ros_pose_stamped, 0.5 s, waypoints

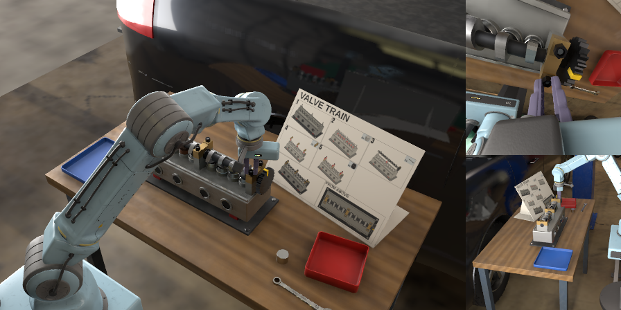R 572 -161 192, 0 0 -100, 48 -88 0, 12. Base. Camera -224 -666 1030, 63 44 -64, 57 -82 0
pose: {position: {x: 0.5718, y: -0.1607, z: 0.1919}, orientation: {x: 0.969, y: 0.246, z: -0.002, w: 0.001}}
gripper: {position: 0.0119}
base: {forward: 0.0000, left: 0.0000, turn_left: 0.000}

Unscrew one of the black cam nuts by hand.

pose: {position: {x: 0.5699, y: -0.1656, z: 0.1910}, orientation: {x: 0.711, y: 0.703, z: -0.002, w: 0.003}}
gripper: {position: 0.0000}
base: {forward: 0.0000, left: 0.0002, turn_left: 0.000}
